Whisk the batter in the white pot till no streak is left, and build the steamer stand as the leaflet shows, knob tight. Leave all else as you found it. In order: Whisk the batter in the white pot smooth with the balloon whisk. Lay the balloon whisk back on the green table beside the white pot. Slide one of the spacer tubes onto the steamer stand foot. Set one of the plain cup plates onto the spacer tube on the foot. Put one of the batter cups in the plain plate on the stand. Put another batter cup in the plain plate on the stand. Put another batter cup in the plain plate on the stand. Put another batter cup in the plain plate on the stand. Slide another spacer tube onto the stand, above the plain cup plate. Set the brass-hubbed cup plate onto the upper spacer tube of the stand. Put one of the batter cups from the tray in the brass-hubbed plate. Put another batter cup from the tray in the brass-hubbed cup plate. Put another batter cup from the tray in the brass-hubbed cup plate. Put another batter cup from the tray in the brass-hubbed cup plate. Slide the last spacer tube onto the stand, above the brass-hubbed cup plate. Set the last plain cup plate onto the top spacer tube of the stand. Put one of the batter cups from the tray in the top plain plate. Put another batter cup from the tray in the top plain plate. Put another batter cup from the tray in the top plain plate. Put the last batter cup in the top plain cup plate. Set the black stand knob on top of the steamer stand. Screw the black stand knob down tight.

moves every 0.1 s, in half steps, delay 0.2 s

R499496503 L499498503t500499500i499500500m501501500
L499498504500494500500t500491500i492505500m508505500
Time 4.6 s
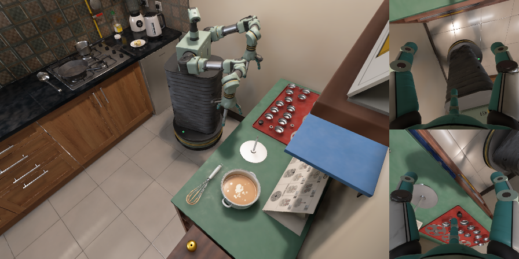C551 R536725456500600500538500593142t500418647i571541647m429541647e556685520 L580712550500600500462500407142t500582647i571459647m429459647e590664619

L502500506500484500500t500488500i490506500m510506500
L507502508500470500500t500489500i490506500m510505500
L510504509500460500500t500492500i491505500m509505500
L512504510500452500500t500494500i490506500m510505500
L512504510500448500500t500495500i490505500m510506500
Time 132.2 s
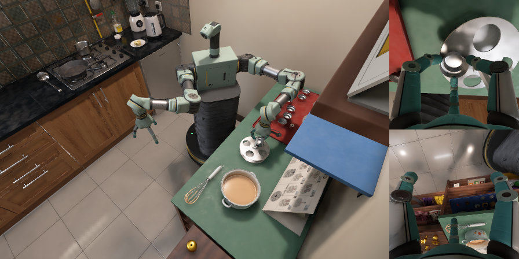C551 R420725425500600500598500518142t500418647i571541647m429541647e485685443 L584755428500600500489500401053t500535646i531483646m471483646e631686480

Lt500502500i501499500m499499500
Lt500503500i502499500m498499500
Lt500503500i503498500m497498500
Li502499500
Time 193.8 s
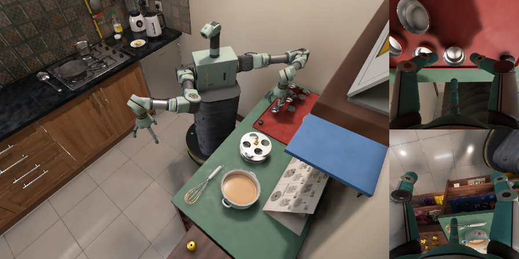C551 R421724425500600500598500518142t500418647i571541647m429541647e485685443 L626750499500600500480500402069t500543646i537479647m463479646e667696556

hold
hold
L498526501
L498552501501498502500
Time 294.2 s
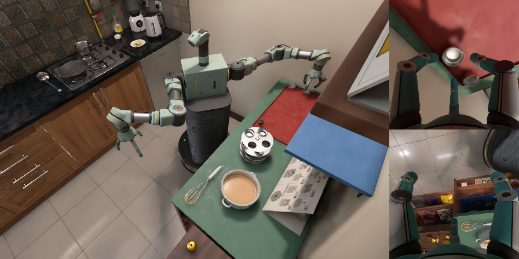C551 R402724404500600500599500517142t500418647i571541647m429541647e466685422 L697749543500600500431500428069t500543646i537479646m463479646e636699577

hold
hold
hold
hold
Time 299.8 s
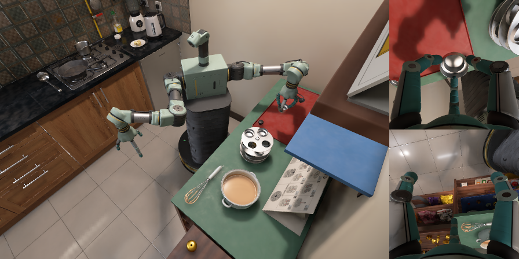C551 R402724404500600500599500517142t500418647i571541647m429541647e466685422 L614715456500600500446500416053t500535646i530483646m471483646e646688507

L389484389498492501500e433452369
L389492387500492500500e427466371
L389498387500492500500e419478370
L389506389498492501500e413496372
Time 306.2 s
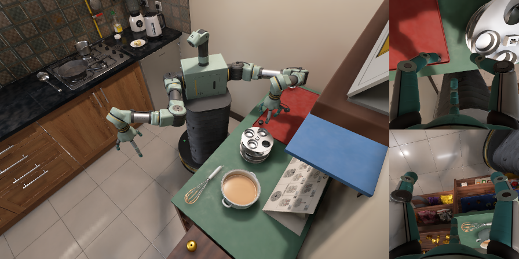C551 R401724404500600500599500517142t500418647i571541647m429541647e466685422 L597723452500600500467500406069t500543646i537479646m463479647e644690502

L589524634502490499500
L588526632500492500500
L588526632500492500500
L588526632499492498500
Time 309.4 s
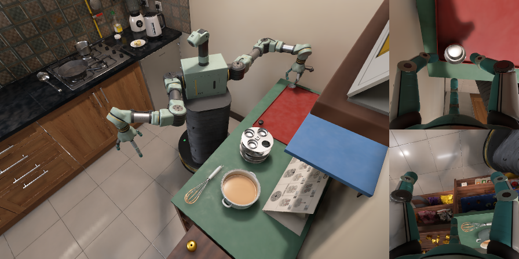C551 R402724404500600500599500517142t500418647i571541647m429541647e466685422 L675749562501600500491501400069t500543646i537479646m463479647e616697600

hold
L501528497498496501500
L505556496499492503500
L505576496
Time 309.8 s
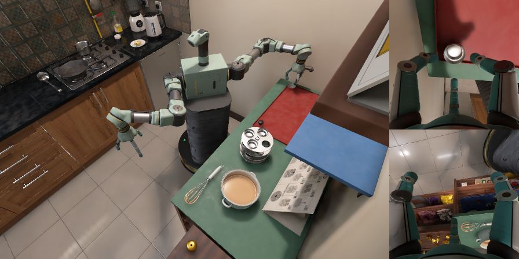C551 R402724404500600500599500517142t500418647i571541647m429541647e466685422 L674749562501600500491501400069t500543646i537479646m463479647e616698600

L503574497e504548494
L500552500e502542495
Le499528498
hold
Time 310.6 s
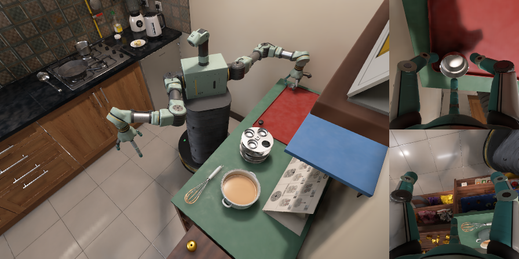C551 R402724404500600500599500517142t500418647i571541647m429541647e466685422 L675762561500600500494500400065t500541646i536480647m465480647e616706599

Lt500495500i496502500
Lt500497499i496502499m504503499
Lt500492498i489507497m512507496
Lt500486496i482510494m519511493
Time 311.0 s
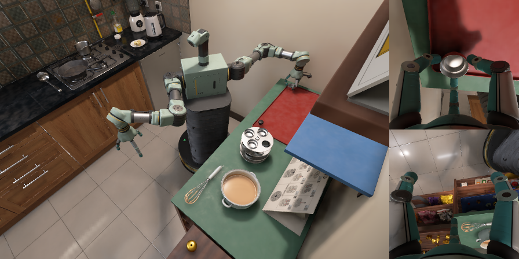C551 R402724404500600500599500517142t500418647i571541647m429541647e466685422 L675762561500600500494500400055t500536647i531482647m470482647e616706599

L498494501t500487496i484509494m517510493
L498476501t500488497i486508495m515509495
L498452501t500490497i488507496m513508496
L494424496t500491498i489506497m511507497
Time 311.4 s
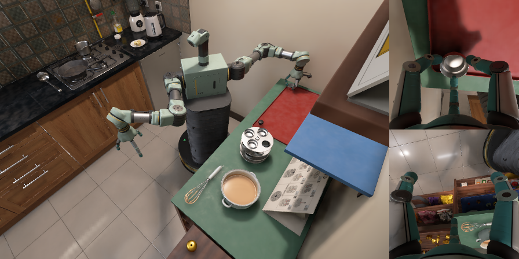C551 R402724404500600500599500517142t500418647i571541647m429541647e466685422 L675761561500600500494500400052t500535646i530483646m471483646e616706599

L488406485500502500500t500492498
L471406455500506500500i490505497m510506496e510450492
L453418423500510500500t500493498i491505498m510506497e516466486
L436434395500514500500
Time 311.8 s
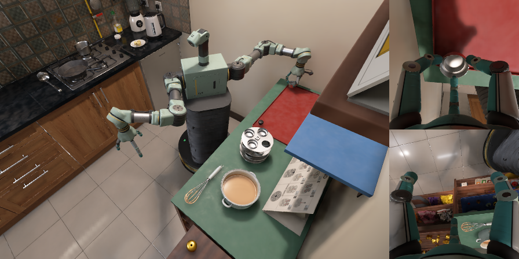C551 R402724404500600500599500517142t500418647i571541647m429541647e466685422 L675751560500600500494500400053t500535646i530483646m471483647e617698599

L429446381500516500500m509505497
L424452374500518500500
L422456373498518501500i491505497e548494451
L421460371498518501500e555500442
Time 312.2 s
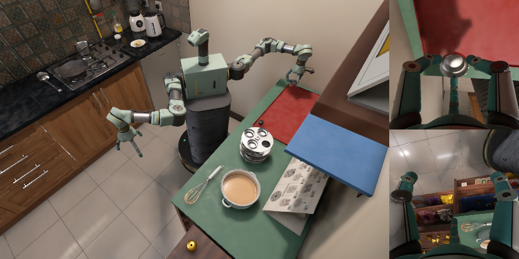C551 R402724404500600500599500517142t500418647i571541647m429541647e466685422 L666742545500600500487500401053t500535646i530483646m471483646e621695596

L421462371498516501500e561500429
L421462371500516500500e567496416
L421464371500516500500e570496404
L420464369500516500500e573500390
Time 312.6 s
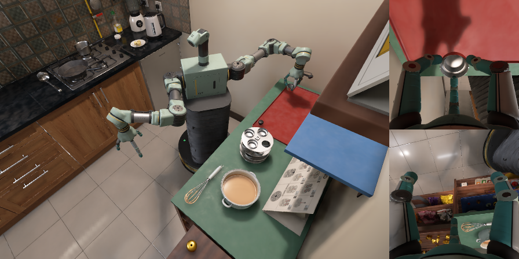C551 R402724404500600500599500517142t500418647i571541647m429541647e466685422 L655736526500600500478500402053t500535646i530483646m471483646e629694587

L420466369498516501500e571504380
L420466369498516501500
L420466369498516501500
L420468369498516501500
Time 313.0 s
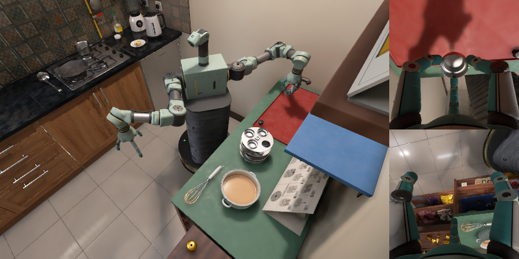C551 R402724404500600500599500517142t500418647i571541647m429541647e466685422 L644731506500600500470500405053t500535646i530483646m471483646e640694570

L420470369500516500500
L420470369500516500500
L419472370501516502500
Re500502500 L419472370499514503500e511504319
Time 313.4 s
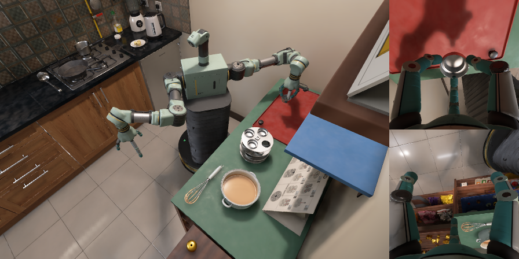C551 R402724404500600500599500517142t500418647i571541647m429541647e466685422 L632727486500600500463500407053t500535646i530483646m471483646e647695546

L418474368498514501500e497488329
L418472368498514501500e485470337
L420472367499516498500e475458343
L420474369499516498500e466450355
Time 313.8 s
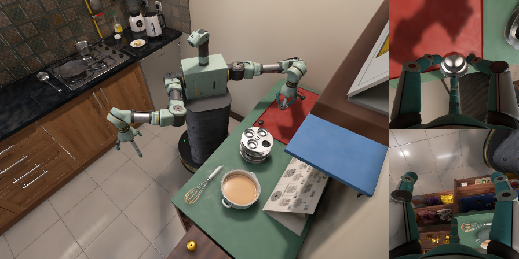C551 R402724404500600500599500517142t500418647i571541647m429541647e466685422 L621723467499600500456500410053t500535646i530483646m471483646e648694520

L420478369499516498500e457454358
L420482369498516501500m509506497e448456363
L418484368498516501500e438458365
L420488367498516501500
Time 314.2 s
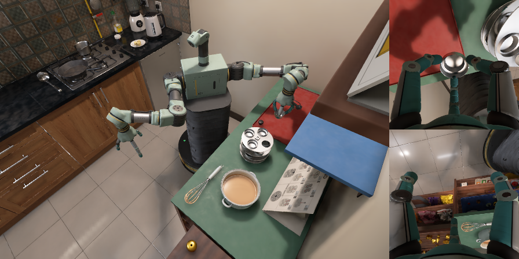C551 R402724404500600500599500517142t500418647i571541647m429541647e466685422 L609720447500600500448500414053t500535646i530483646m471483646e643687499

L420492367498516501500
L420496367497516499500
L421502371497514499500
L432516390497512499500
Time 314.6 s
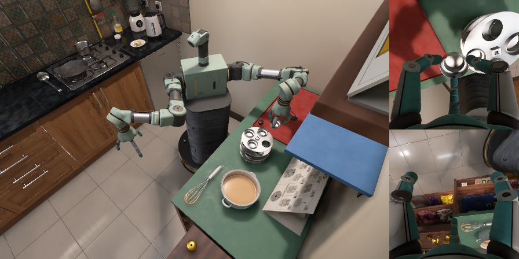C551 R401725404500600500599500517142t500418647i571541647m429541647e466685422 L598719427499600501442500419053t500535646i530483646m471483646e633682480

L448526417498510501500
L467524450
hold
hold
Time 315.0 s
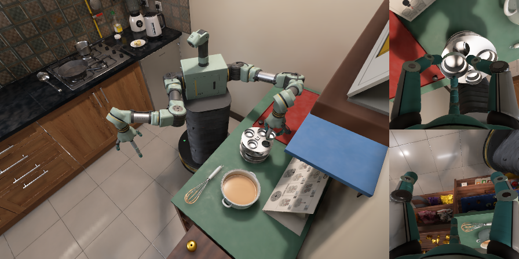C551 R401725404500600500599500517142t500418647i571541647m429541647e466685422 L588721410500600500437500423053t500535646i530483646m471483646e623682467

hold
hold
hold
L497506503
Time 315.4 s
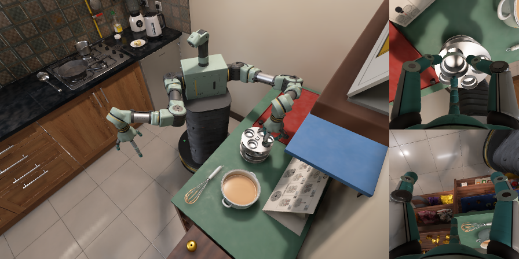C551 R401724404500600500599500517142t500418647i571541647m429541647e466685422 L587723408499600500436499423053t500535646i530483646m471483646e622683466

L497514503
L496524506
L498532505
L498536505
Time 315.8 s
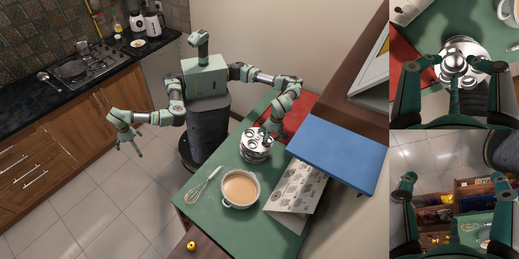C551 R401725404500600500599500517142t500418647i571541647m429541647e466685422 L586724408499600500436499423053t500535646i530483646m471483646e622684466

L499536503
L499534503
L499528503
L499518503
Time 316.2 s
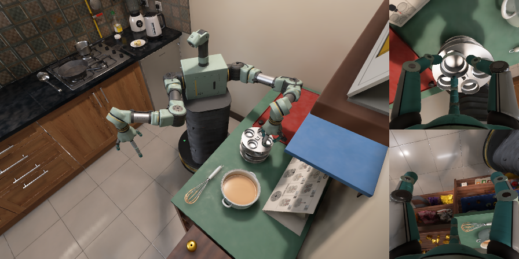C551 R401725404500600500599500517142t500418647i571541647m429541647e466685422 L586729408499600500436499423053t500535646i530483646m471483646e623688466

hold
hold
hold
hold
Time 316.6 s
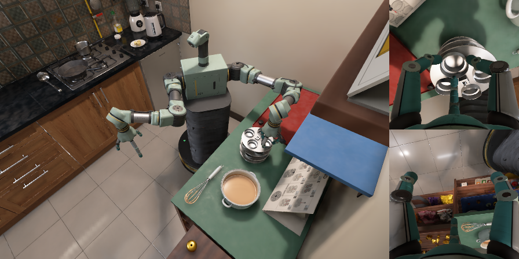C551 R401725404500600500599500517142t500418647i571541647m429541647e466685422 L586733408499600500436499423053t500535646i530483646m471483646e623690467

hold
hold
L501498504
hold
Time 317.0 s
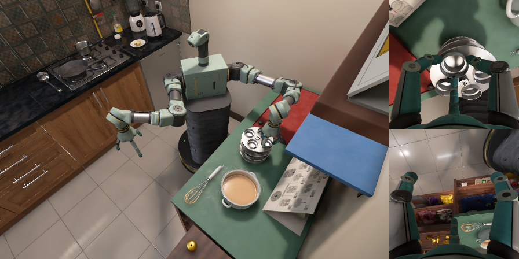C551 R401725404500600500599500517142t500418647i571541647m429541647e466685422 L586733408499600500436499423053t500535646i530483646m471483646e623690467

hold
hold
hold
Lt500496499i496503499m505503499
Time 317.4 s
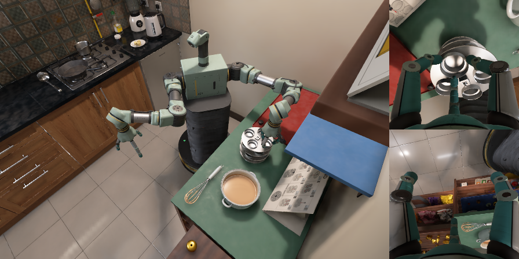C551 R401724404500600500599500517142t500418647i571541647m429541647e466685422 L586733408499600500436499423053t500535646i530483646m471483646e624690467

Lt500499500i499500500m501500500
Lt500501500i501499500m499499500
Lt500503500i502499500m498499500
Lt500504500i503499500m497499500
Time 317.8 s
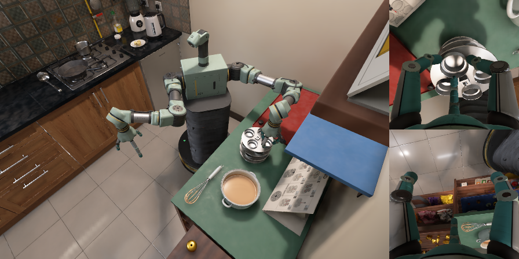C551 R401725404500600500599500517142t500418647i571541647m429541647e466685422 L586733409499600500436499423055t500536646i531482646m470483647e624690467

Li502499500
Lt500501500m497498500
Li501499500
L499492503
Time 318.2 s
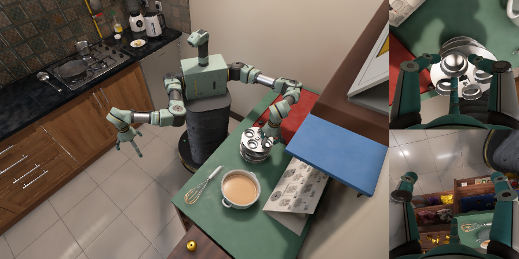C551 R401725404500600500599500517142t500418647i571541647m429541647e466685422 L586733409499600500436499423061t500540646i533481646m467481647e624690467

L499482503
L498462507502498499500t500495500i496502500m505503500
L498440513502492499500e494468500
L499432528502480499500t500495500i496502500e500470506
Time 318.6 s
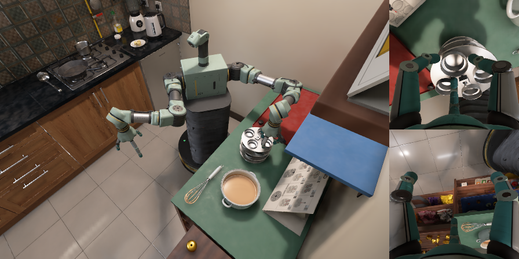C551 R401725404500600500599500517142t500418647i571541647m429541647e466685422 L586732409499600500436499423063t500539646i534481646m466480647e623689467

L499444545500468500500t500496500i496502500m504502500
L500460559500456500500t500495499i493504498m507504498
L501476568500450500500t500498500i498501500m502501500
L502482570500446500500t500495499i495503499m506503499e530500536
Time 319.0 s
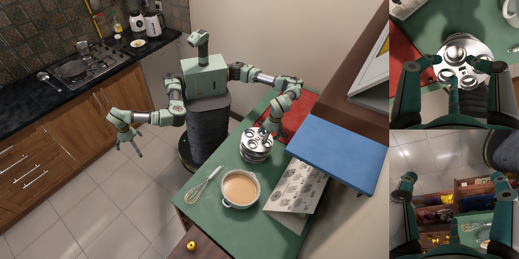C551 R401725404500600500599500517142t500418647i571541647m429541647e466685422 L586723412500600500444500417050t500533646i529483646m471484647e625685469

L503488571500446500500t500501501i501499501m498499501e528496535
L501490572500446500500e528502535
L500492575502446499500e528508535
L501494574502446499500e525506533
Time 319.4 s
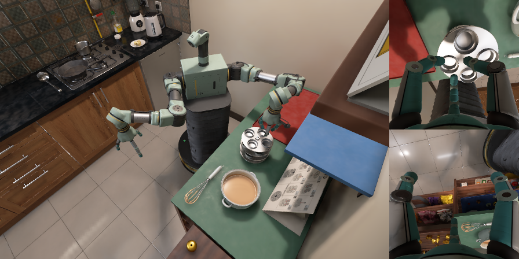C551 R401725404500600500599500517142t500418647i571541647m429541647e466685422 L587721422500600500468500405043t500530646i525485646m475485646e629685475

L501498574502446499500e526508535
L501500572500446500500e526510537
L499504573500446500500
L498508571500444500500
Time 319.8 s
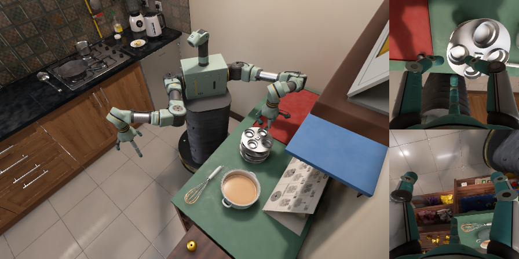C551 R401725404500600500599500517142t500418647i571541647m429541647e466685422 L587720433500600500495500400047t500532647i527484646m473484647e634686480

L497512569500444500500e520516531
L496518565500444500500e520518531
L495522562500446500500e516522526
L494528560502446499500
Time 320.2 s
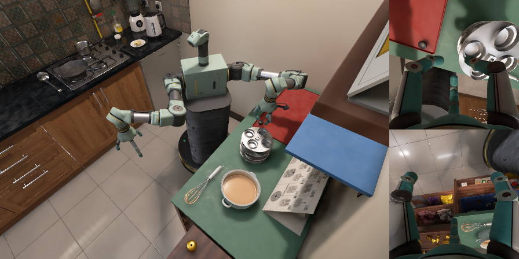C551 R401724404500600500599500517142t500418647i571541647m429541647e466685422 L587722443500600500524500403047t500532647i527484646m473484647e637689486

L493530556502446499500
L493532551502448499500
L493530545500454500500
L494522536500464500500
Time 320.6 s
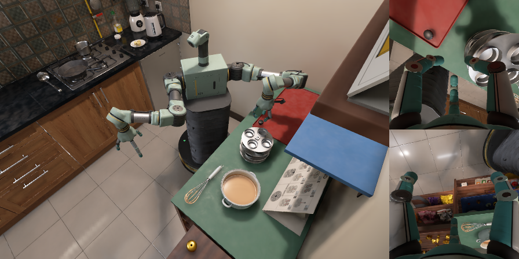C551 R401724404500600500599500517142t500418647i571541647m429541647e466685422 L586726452501600500549500413047t500532647i527484646m473484647e639693489

L496514523
hold
hold
L499498503
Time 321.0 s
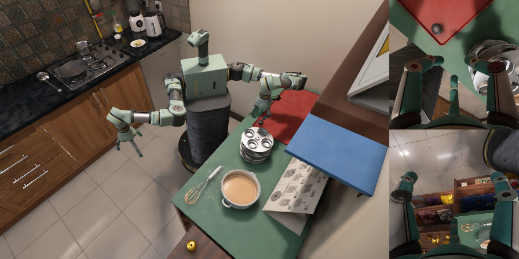C551 R401724404500600500599500517142t500418647i571541647m429541647e466685422 L585730457501600500564500423047t500532647i527484646m473484647e640696491

hold
hold
B500500505
B500500519
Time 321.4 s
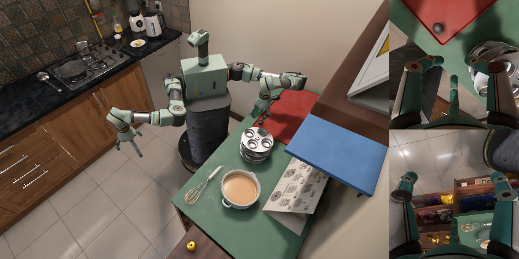C551 R401724404500600500599500517142t500418647i571541647m429541647e466685422 L585730457501600500565500424047t500532647i527484646m473484647e640697491

B500500538
B500500553
B500501556
B500501547
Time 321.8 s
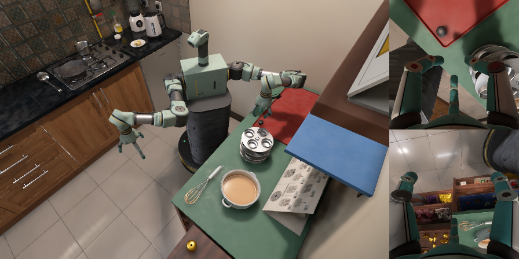C551 R410725398500600500597500524142t500418647i571541647m429541647e476685419 L590730463501600501570500429047t500532647i527484646m473484647e643697503

B500500529
hold
hold
hold
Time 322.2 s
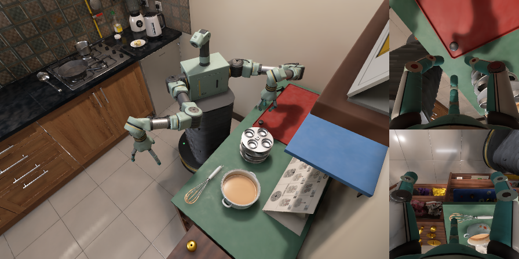C551 R427724388500600500594500535142t500418647i571541647m429541647e486685417 L598730473500600500578500437047t500532647i527484646m473484647e645697517

hold
hold
L501520502
L499542503
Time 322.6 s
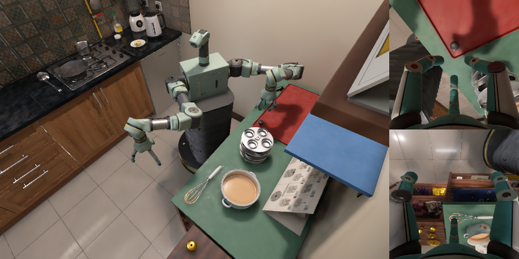C551 R425725388500600500594500535142t500418647i571541647m429541647e486685417 L597730473501600501577500437047t500532647i527484646m473484647e645697516

L499570503
L501590502500498500500
L501602502
L503608501
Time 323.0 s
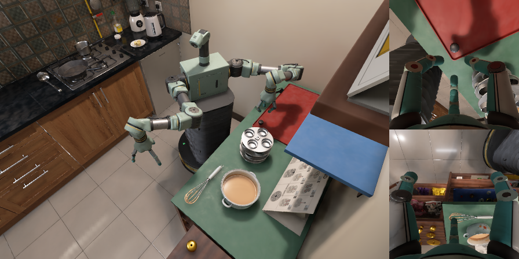C551 R426724388500600500594500535142t500418647i571541647m429541647e486685417 L597736473501600500577500437047t500532647i527484646m473484647e646702518

L501608502498498501500
L501604502
L499586503
L499564503
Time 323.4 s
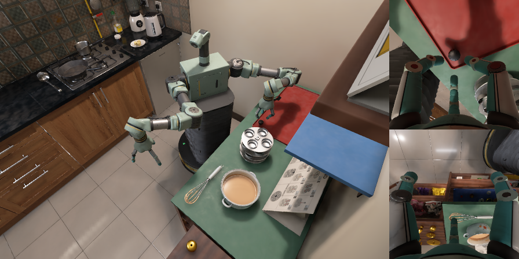C551 R426724388500600500594500535142t500418647i571541647m429541647e486685417 L598753473500600501578500438047t500532647i527484646m473484647e646711521

L499538503
hold
hold
Lt500495500i497502500m504502500
